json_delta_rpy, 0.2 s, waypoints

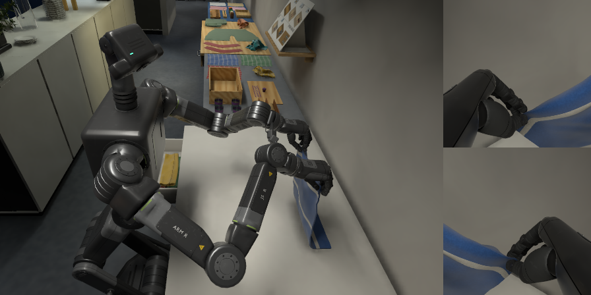R 583 -116 1119, 43 0 -90, 90 1 43, 0, tips 17 38 125, 22 52 126, 9 52 127, -13 47 122, -27 49 110. L 580 79 1119, 43 0 -90, -90 -1 -43, 0, tips 15 -36 125, 21 -51 126, 7 -49 125, -13 -47 122, -27 -49 109. Base. Camera 233 -725 1731, 5 79 -61, 100 -3 4

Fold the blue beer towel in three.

{"right": {"position": {"x": -20.1, "y": 0.6, "z": -19.3}, "rotation": {"roll": -0.1, "pitch": 0.9, "yaw": -0.2}, "thumb": {"thumb_x": 2.8, "thumb_y": 36.6, "thumb_z": -18.8}, "index": {"index_x": -3.1, "index_y": -21.1, "index_z": -10.2}, "middle": {"middle_x": -3.4, "middle_y": -13.5, "middle_z": -7.2}}, "left": {"position": {"x": -18.9, "y": 0.1, "z": -19.3}, "rotation": {"roll": 0.1, "pitch": 1.2, "yaw": 0.0}, "thumb": {"thumb_x": 4.5, "thumb_y": -36.7, "thumb_z": -17.9}, "index": {"index_x": -2.9, "index_y": 22.0, "index_z": -10.4}, "middle": {"middle_x": -1.4, "middle_y": 9.3, "middle_z": -5.0}}}
